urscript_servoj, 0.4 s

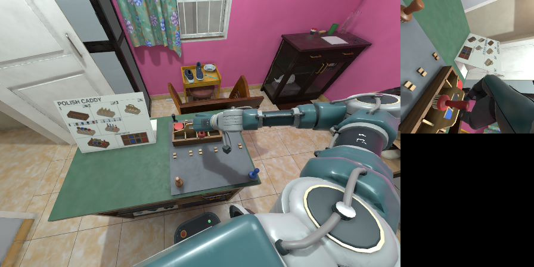R joints 75 74 -101 128 30 -32 2, 483 -186 190, 56 -21 -80, 36 93 0, 7, tips 15 31 124, 16 61 125, 6 45 63, -10 42 56, -22 41 51. Torso joints 841. Base. Head -22 55. Camera 119 -33 702, 53 -21 -82, -38 -93 0
servoj([1.3058, 1.2935, -1.7644, 2.2312, 0.5311, -0.5638, 0.0291])
rq_move(237)
set_thumb([0.015, 0.031, 0.124])
set_index([0.016, 0.061, 0.125])
set_middle([0.006, 0.045, 0.063])
set_ring([-0.010, 0.042, 0.056])
set_little([-0.022, 0.041, 0.051])
set_torso([0.841])
set_base([0.000, 0.000, 0.0000])
set_head([-0.3851, 0.9596])

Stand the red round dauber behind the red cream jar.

servoj([1.4364, 1.0064, -1.8561, 2.0259, 0.7198, -0.4777, -0.1287])
rq_move(255)
set_thumb([0.016, 0.041, 0.122])
set_index([0.017, 0.051, 0.123])
set_ring([-0.011, 0.042, 0.056])
set_little([-0.021, 0.041, 0.051])
set_head([-0.3829, 0.9603])
